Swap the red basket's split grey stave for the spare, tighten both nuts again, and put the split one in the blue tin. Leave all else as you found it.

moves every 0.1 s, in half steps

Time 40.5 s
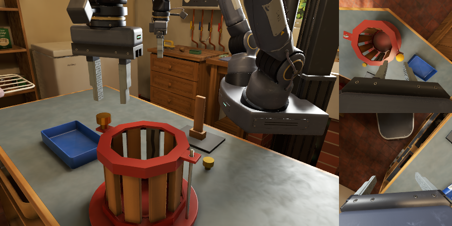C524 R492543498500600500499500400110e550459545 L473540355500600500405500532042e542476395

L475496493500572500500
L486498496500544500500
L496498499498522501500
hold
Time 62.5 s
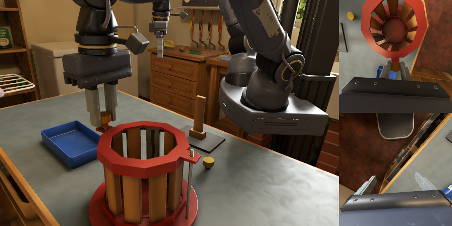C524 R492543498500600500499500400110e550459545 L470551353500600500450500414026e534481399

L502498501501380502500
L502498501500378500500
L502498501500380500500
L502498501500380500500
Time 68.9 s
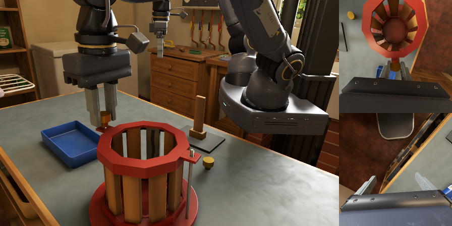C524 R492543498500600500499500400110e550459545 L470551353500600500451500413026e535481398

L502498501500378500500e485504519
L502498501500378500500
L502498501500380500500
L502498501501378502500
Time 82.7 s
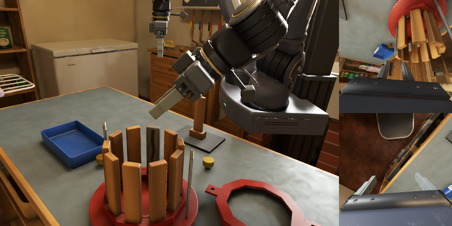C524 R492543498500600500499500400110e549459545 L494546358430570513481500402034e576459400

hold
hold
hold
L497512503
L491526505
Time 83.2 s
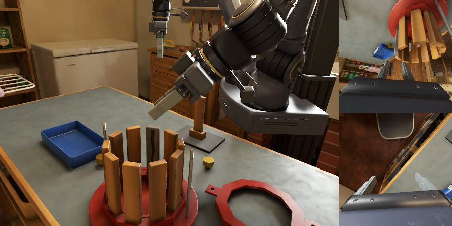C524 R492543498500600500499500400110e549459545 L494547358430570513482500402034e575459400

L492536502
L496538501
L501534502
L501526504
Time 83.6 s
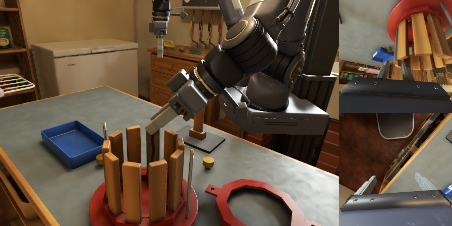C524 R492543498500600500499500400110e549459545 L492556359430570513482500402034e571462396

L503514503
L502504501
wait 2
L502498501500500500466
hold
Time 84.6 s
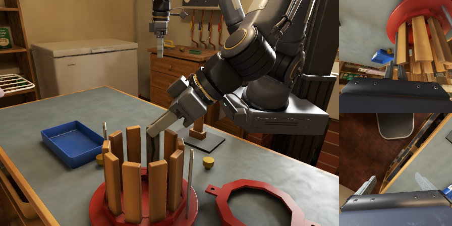C524 R492543498500600500499500400110e549459545 L493558358430571513482500402011e570463395

L501494504
L501476504
L504458505
L506452521
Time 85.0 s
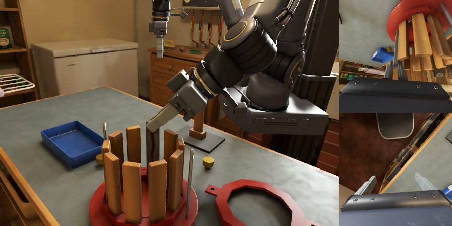C524 R492543498500600500499500400110e549459545 L493554359430571513482500402011e572461397

L508458541498502499500
L507474563493504496500
L503492577484506490500
L495514573473510481500
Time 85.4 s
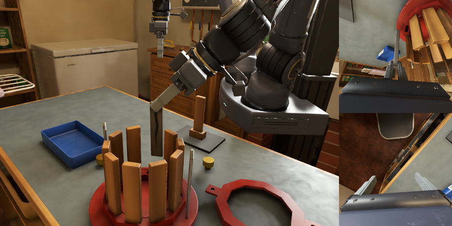C524 R492543498500600500499500400110e549459545 L493548371433574510479495402011e580456404

L488528556465514475500
L482534550460516472500e477498513
L481532548460518472500e460498521
L480530550462520472500
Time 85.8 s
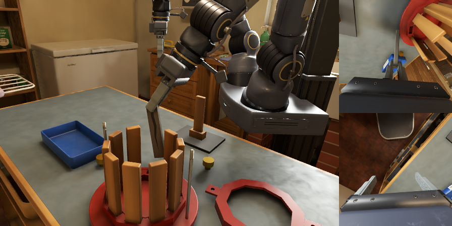C524 R492543498500600500499500400110e549459545 L490555382449586496466475409011e577456408

L479532548462520470500
L481532546463518469500
L476538558456524459500
L470548574447532443500
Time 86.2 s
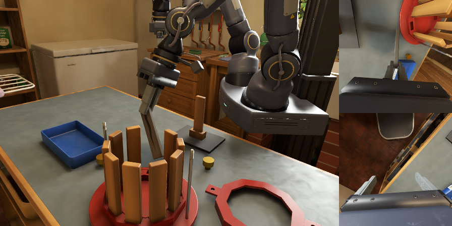C524 R492543498500600500499500400110e549459545 L485563392470592476444463426011e560456418

L464552582444534433500
L464552582449534430500
L466548580456532430500
L471542570464526436500
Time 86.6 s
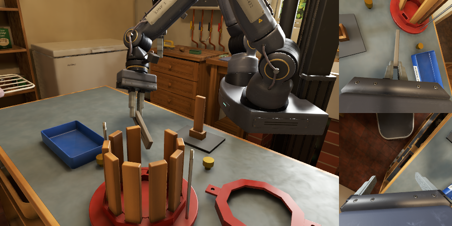C524 R492543498500600500499500400110e549459545 L477574409506583445413478457011e531471443

L481540554477518451500
L492536534486512467500
L497534518492506481500
L499532509497502490500
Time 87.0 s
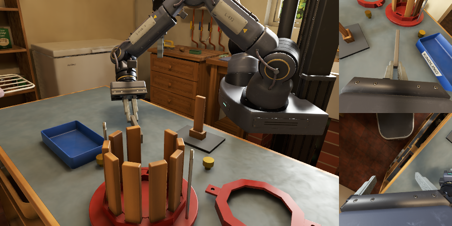C524 R492543498500600500499500400110e550459545 L474582418522571433405498467011e519487453

L499530504499502496500
L501528502
L500518500
hold
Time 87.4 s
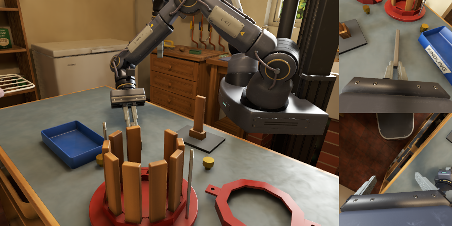C524 R492543498500600500499500400110e550459545 L473588419523570433405500468011e516491454

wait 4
L504500499
hold
hold
L502500499500498500523
hold
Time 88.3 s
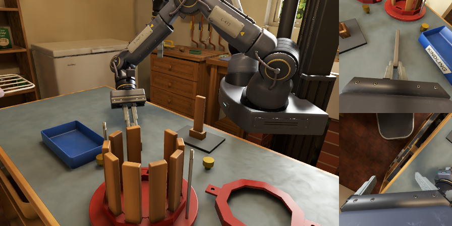C524 R492543498500600500499500400110e550459545 L473588418523571433405500468011e516491454

L502500499500500500500
hold
hold
hold
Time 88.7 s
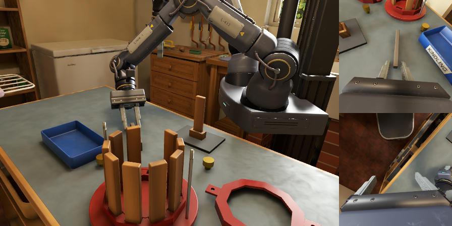C524 R492543498500600500499500400110e550459545 L473588418523571433405500468034e516492454

L502496499
L502478499
L502454499501500502500
L516434497509494510500
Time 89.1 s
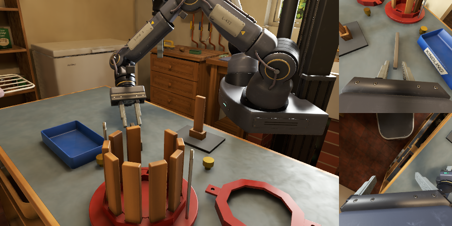C524 R492543498500600500499500400110e550459545 L473584418522571433405500468034e518488453

L536424495520486519500
L558416493533474532500
L573414492543464539500
L584418489549460537500
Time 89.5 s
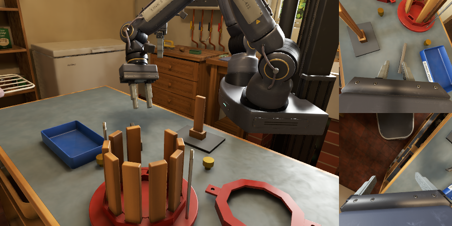C524 R492543498500600500499500400110e550459545 L484567417515588454414489451034e537466439

L592426486547460532500
L602436483544462526500
L609450481539466519500
L611468481531474511500
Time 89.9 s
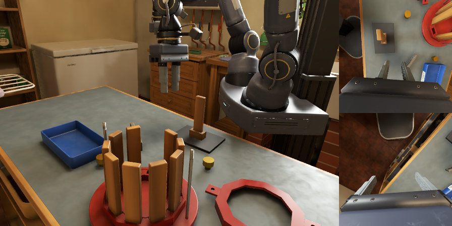C524 R492543498500600500499500400110e549459545 L505553414503599488433493426034e570454417

L608482477521482506500
L586494482513488502500
L563498487509492501500
L534498494
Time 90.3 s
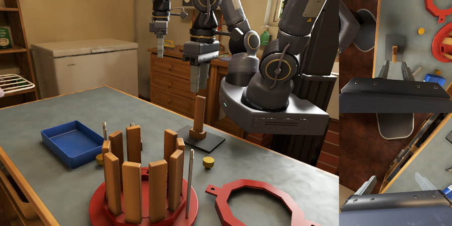C524 R492543498500600500499500400110e549459545 L523551410500600500441500420034e592455407

hold
hold
hold
hold
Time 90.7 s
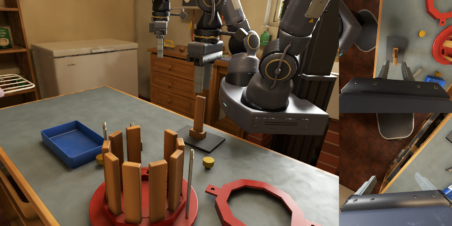C524 R492543498500600500499500400110e549459545 L524551409500600500441500419034e594456406

L502522499
L501544502500502500500
L501552502
L499544502500502500500
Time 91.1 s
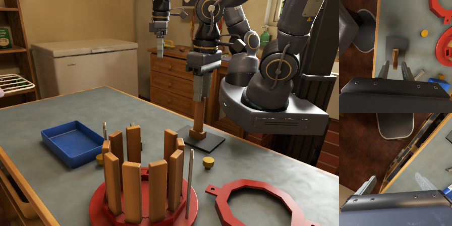C524 R492543498500600500499500400110e549459545 L524559409501600500440500420034e588454409

L501526502
hold
hold
hold
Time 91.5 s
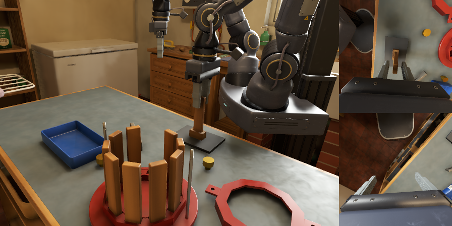C524 R492543498500600500499500400110e549459545 L524562409500600500440500420034e585454410

hold
hold
hold
L501498502
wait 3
L502500501500500500466
hold
L502498501
hold
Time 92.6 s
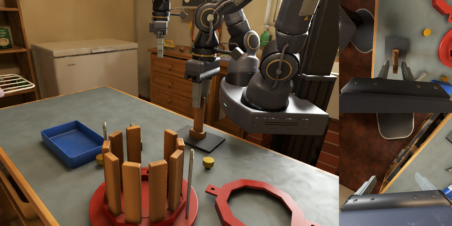C524 R492543498500600500499500400110e549459545 L524562410501600500440500420030e585454410

hold
hold
hold
hold
L502486501
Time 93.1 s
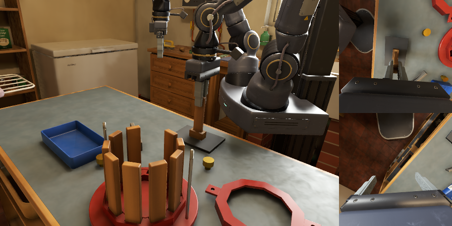C524 R492543498500600500499500400110e549459545 L524562410501600500440500420011e585454410

L502464501
L498446494
L488440483500494500500
L471456459500486500500
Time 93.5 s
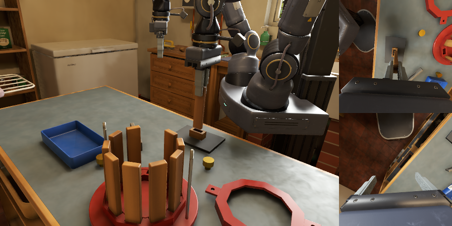C524 R492543498500600500499500400110e549459545 L523552408500600500441500419011e591455408

L449482428500476500500
L433500403500468500500
L427506391498464501500e388502530
L429506392498464501500e386514523
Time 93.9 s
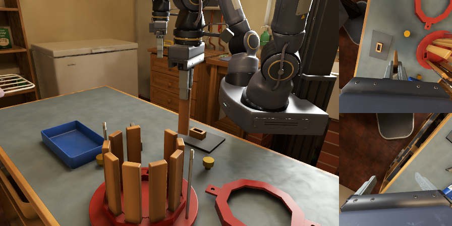C524 R492543498500600500499500400110e549459545 L510551389501600501459501409011e574454412

L430504394499466502500e388526509
L442504413499472502500
L458502438499480502500
L476500463498488501500
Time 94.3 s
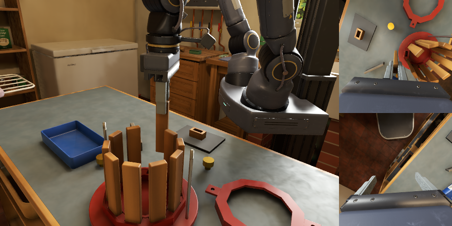C524 R492543498500600500499500400110e549459545 L497552371500600500479500402011e554460413

hold
L500498500
hold
hold
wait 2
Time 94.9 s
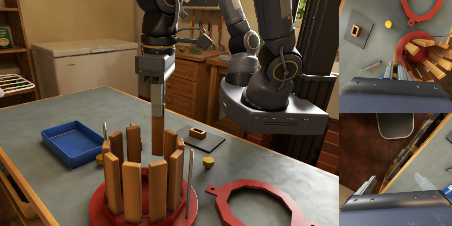C524 R492543498500600500499500400110e549459545 L496552369500600500481500402011e553461412

hold
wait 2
L499500482
L494502460
L492508452500498500500
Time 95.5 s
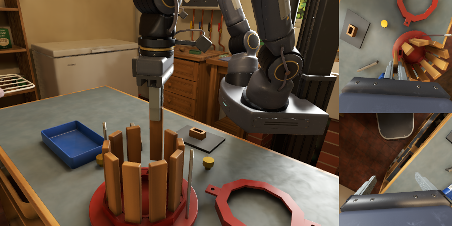C524 R492543498500600500499500400110e549459545 L495553363501600500481500402011e550463411

L494510460
L497514476
L501516489
L501520498
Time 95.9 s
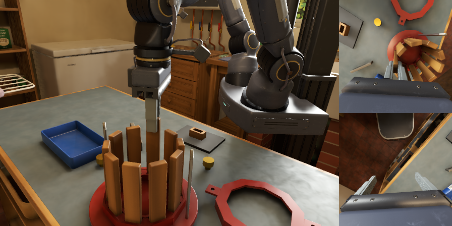C524 R492543498500600500499500400110e549459545 L494557358500600500482500402011e546466408

L502520501
L501520504
L501518502
L502510501
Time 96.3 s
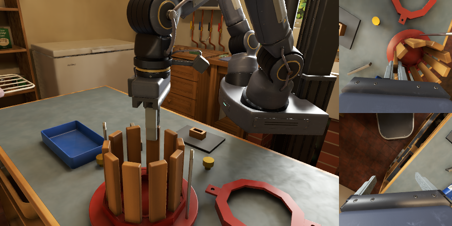C524 R492543498500600500499500400110e549459545 L494561358501600500481500402011e545468407

hold
hold
L502498501500500500535
hold
hold
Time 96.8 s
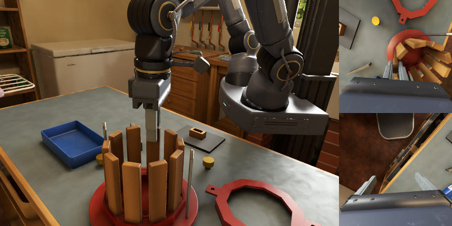C524 R492543498500600500499500400110e549459545 L494561358500600500481500402022e545468407

hold
hold
hold
L501486502
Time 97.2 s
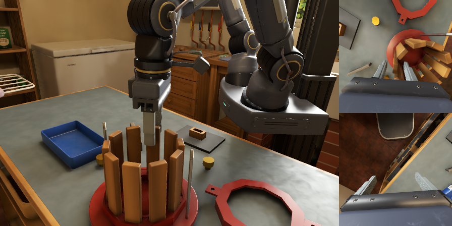C524 R492543498500600500499500400110e549459545 L494561358500600500481500402046e544468407

L501464502
L511448501500496500500
L525446501500492500500
L551458497500482500500
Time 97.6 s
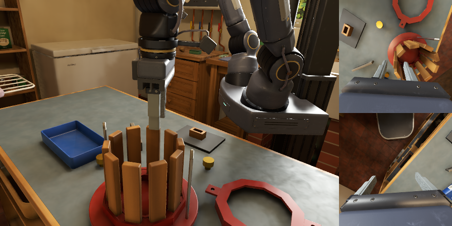C524 R492543498500600500499500400110e549459545 L497551358500600500486500401046e549464408

L583482491500468500500
L605510489500458500500
L607538488500458500500e545482503
L599560488500460500500
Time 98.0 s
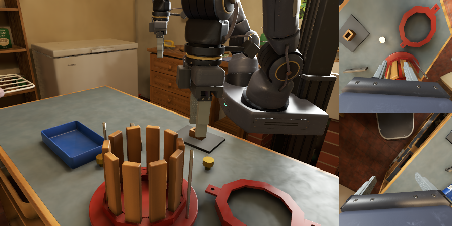C524 R492543498500600500499500400110e549459545 L518556355500600500515500401046e561459409

L589576491500464500500
L581582492500468500500
L573582492500472500500
L559568494500478500500
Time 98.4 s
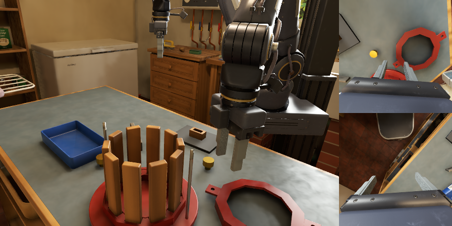C524 R492543498500600500499500400110e549459545 L534573353500600500537500407046e560461405

L543548497500484500500
L525526499498492501500
L511510501
hold
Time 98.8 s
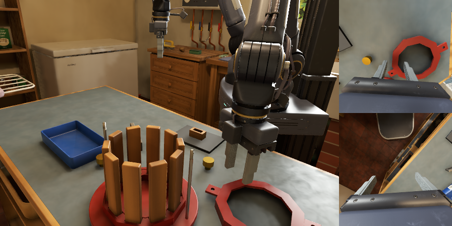C524 R492543498500600500499500400110e549459545 L539579353499600500542500409046e559462403

L501498502
hold
hold
L502520501
L502542501
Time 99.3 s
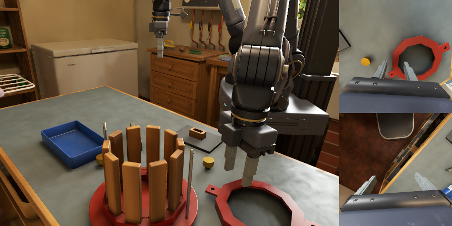C524 R492543498500600500499500400110e549459545 L539582353500600500542500409046e557463402

L501552504
L501546504
L502524501
L502506501500500500500
